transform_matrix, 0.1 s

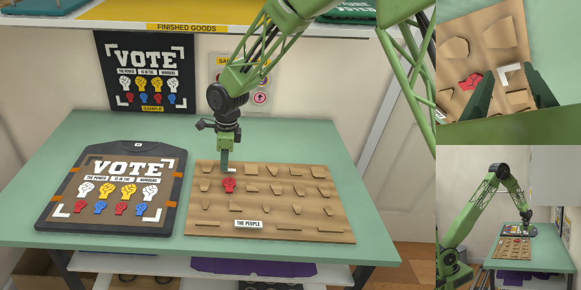R 795 -109 37, 0 0 -100, 57 -82 0, 53. Base. Camera 386 471 648, 48 -64 -61, -79 -61 2
matrix: 0.822 0.569 0.003 0.795 0.569 -0.822 0.001 -0.109 0.003 0.001 -1.000 0.037; gripper: 0.053
base: 0.000 0.000 0.000

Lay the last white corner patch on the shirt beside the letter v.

matrix: 0.819 0.573 0.003 0.795 0.573 -0.819 0.001 -0.109 0.003 0.001 -1.000 0.036
